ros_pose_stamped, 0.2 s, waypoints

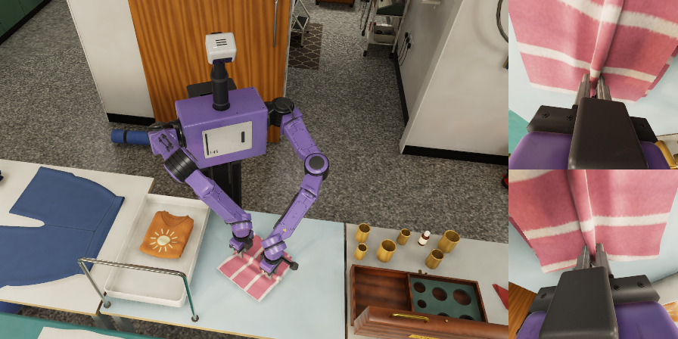R 427 -40 819, 1 0 -100, 55 -84 0, 13. L 552 40 820, 0 0 -100, -55 84 -1, 15. Base. Camera 1223 -272 2215, -64 22 -73, 32 95 1
right_pose: {position: {x: 0.4266, y: -0.0396, z: 0.8190}, orientation: {x: 0.959, y: 0.285, z: 0.005, w: 0.001}}
right_gripper: {position: 0.0134}
left_pose: {position: {x: 0.5521, y: 0.0400, z: 0.8195}, orientation: {x: -0.286, y: 0.958, z: -0.002, w: 0.001}}
left_gripper: {position: 0.0146}
base: {forward: 0.0000, left: 0.0000, turn_left: 0.000}

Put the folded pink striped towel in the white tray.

right_pose: {position: {x: 0.4271, y: -0.0410, z: 0.8412}, orientation: {x: 0.959, y: 0.284, z: 0.003, w: 0.002}}
right_gripper: {position: 0.0088}
left_pose: {position: {x: 0.5525, y: 0.0407, z: 0.8415}, orientation: {x: -0.289, y: 0.957, z: -0.005, w: 0.000}}
left_gripper: {position: 0.0089}
base: {forward: 0.0000, left: 0.0000, turn_left: 0.001}
